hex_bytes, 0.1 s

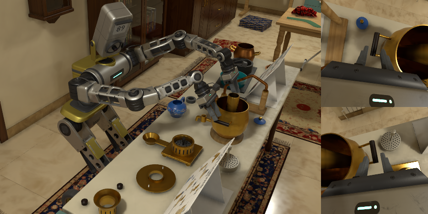R 307 875 1365, 54 79 -30, -49 0 -87, 34. L 441 872 1599, 41 88 -22, -49 0 -87, 35. Base. Camera 1056, 3 52 85, 100 -5 0

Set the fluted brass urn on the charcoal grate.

8067FF895800800800AFC8007FE898800800800AF5800800800
